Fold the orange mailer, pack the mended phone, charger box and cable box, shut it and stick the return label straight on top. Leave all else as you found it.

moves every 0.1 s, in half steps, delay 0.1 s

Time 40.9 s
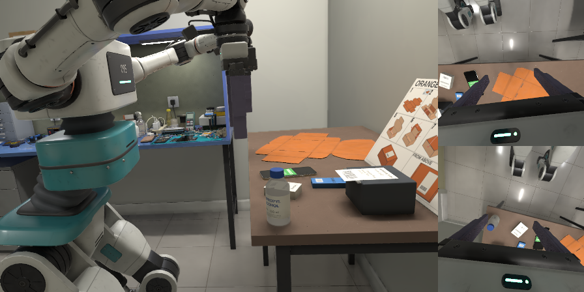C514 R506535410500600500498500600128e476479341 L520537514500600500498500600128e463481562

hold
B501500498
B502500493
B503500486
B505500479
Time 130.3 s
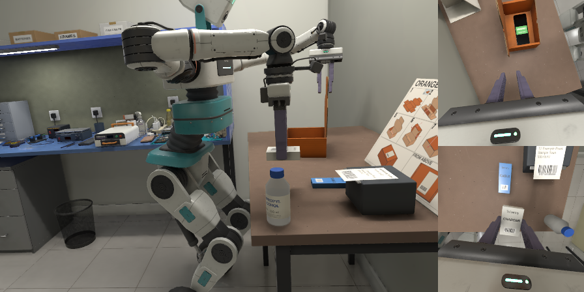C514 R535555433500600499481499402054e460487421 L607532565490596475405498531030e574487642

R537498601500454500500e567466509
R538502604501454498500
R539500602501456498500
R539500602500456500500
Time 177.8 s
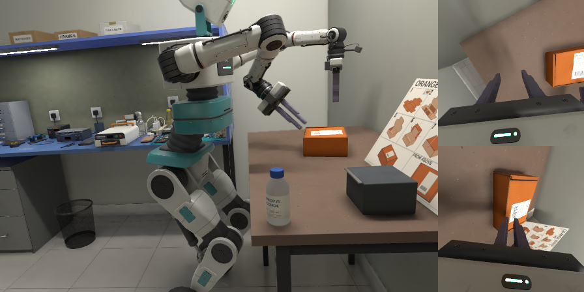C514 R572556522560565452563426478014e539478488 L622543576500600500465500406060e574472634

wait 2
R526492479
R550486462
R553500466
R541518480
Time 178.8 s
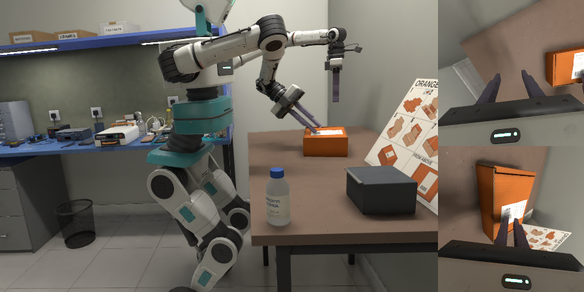C514 R584560515560564452563425478013e539479482 L622543576500600500465500406060e574472634

R503494499
R511480496
R532480489
R546494483
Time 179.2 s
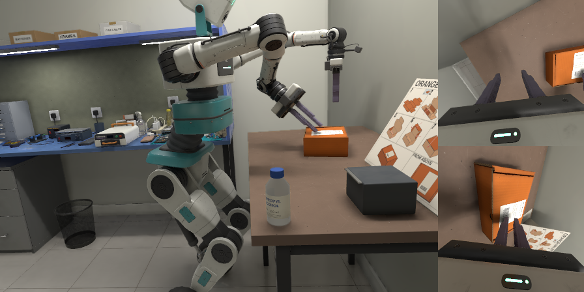C514 R585558514560565452563426479014e538478481 L622543576500600500465500406060e574472634

R535516488
R515528496
R502518501
R500508500
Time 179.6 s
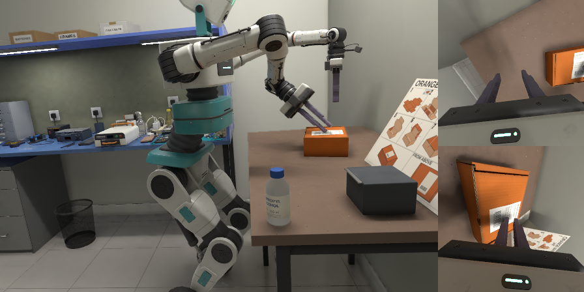C514 R592559512560564452563425478013e538479480 L622543576500600500465500406060e574472634

R503494499
R511480496
R532480489
R546496483
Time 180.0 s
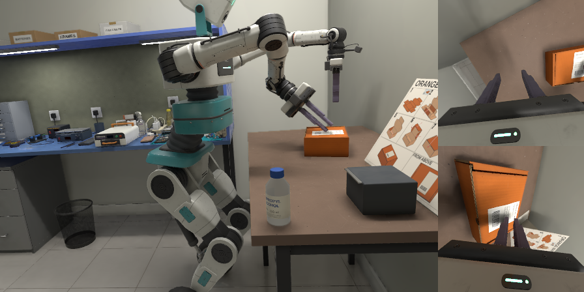C514 R593558512560564452563426479014e538478480 L622543576500600500465500406060e574472634

R535516488
R513526496
R503518499
hold
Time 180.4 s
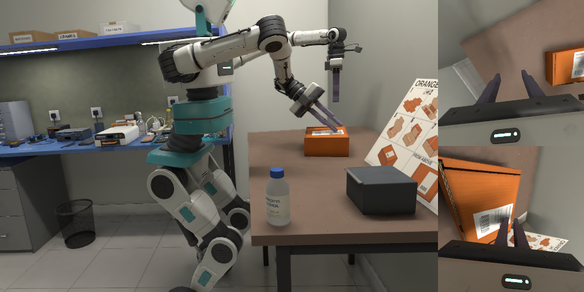C514 R600559509560564452563425478013e538480479 L622543576500600500465500406060e574472634

hold
R494472495
R487436487501500503540
R470428467500500500540
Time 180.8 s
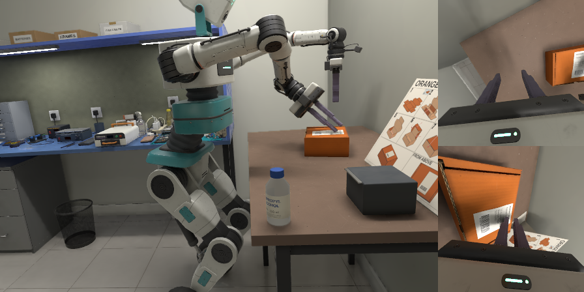C514 R600557509560564452563426478014e538478478 L622543576500600500465500406060e574472634

R450446448500500500540
R444458438500502500540
R442460437500502500523e452460438
R441462439
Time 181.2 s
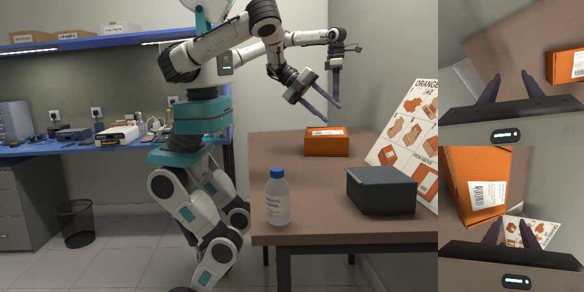C514 R590544499560565453563426478054e530469466 L622543576500600500465500406060e574472634

R445466444
R467478463
R487492485
hold
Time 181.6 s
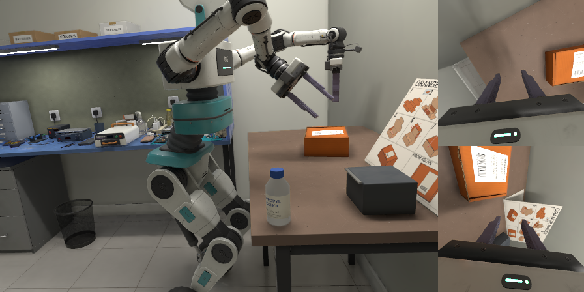C514 R580537488560565453563425478060e520462454 L622543576500600500465500406060e574472634

R500500500
hold
hold
hold
